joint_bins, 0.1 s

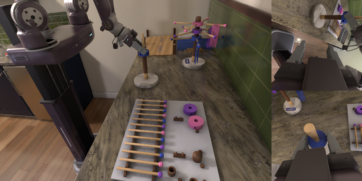R joints -48 25 44 98 52 -36 -15, 434 72 209, 70 9 -71, 13 -99 1, 57. L joints 63 31 36 119 60 47 -109, 257 266 203, 37 -67 -64, 12 -65 75, 66. Torso joints 941. Base. Camera 537 -739 508, -18 80 -57, 98 14 -11

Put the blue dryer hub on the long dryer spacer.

128 129 128 127 127 128 129 128 128 128 128 128 128 128 128 179 128 128 128 128
